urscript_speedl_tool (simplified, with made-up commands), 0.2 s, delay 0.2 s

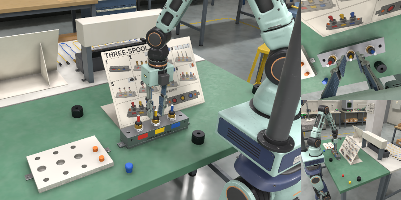R 32 591 940, 0 100 0, 86 0 51, 34. Base. Camera 695, 1 50 87, 100 -2 0

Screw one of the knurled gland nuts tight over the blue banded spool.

speedl(in_tool([0.012, 0.192, -0.060, 0.00, 0.00, 0.00]), a=5)
rq_move(192)
set_base([0.000, 0.000, 0.00])
